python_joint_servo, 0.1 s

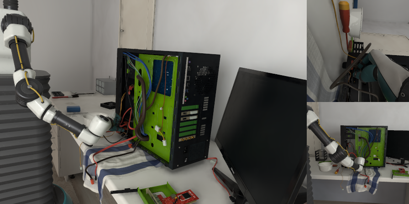R joints 0 38 53 -48 67 5, 442 -393 796, 85 15 -50, -1 96 28, 0, tips 14 38 126, 16 52 126, 6 45 63, -11 43 56, -22 42 51. Torso joints 368. Camera -16 -1414 1188, 52 83 -21, 85 -52 6
arm.servo_j([-0.007, 0.661, 0.919, -0.834, 1.174, 0.085])
arm.gripper.move(0.000)
arm.move_thumb(0.014, 0.038, 0.126)
arm.move_index(0.016, 0.052, 0.126)
arm.move_middle(0.006, 0.045, 0.063)
arm.move_ring(-0.011, 0.043, 0.056)
arm.move_little(-0.022, 0.042, 0.051)
torso.move(0.368)

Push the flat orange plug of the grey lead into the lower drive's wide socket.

arm.servo_j([0.004, 0.655, 0.912, -0.840, 1.178, 0.084])
arm.move_thumb(0.016, 0.052, 0.121)
arm.move_index(0.018, 0.040, 0.121)
arm.move_middle(0.006, 0.044, 0.063)
